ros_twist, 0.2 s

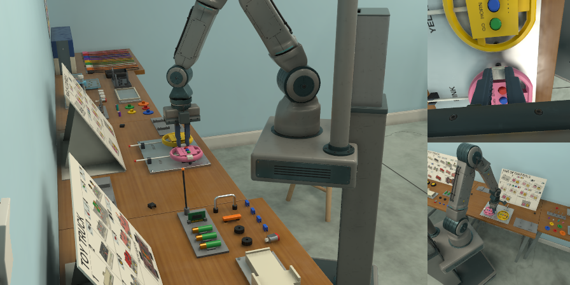R 418 84 46, 1 1 -100, -87 -50 -1, 17. Base. Camera -94 1601 674, 24 -90 -37, -97 -25 -3

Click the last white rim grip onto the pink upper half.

twist: {linear: {x: 0.000, y: 0.001, z: -0.011}, angular: {x: 0.00, y: 0.00, z: 0.00}}
gripper: {position: 0.007}
cmd_vel: {linear: {x: 0.000, y: 0.000}, angular: {z: 0.00}}
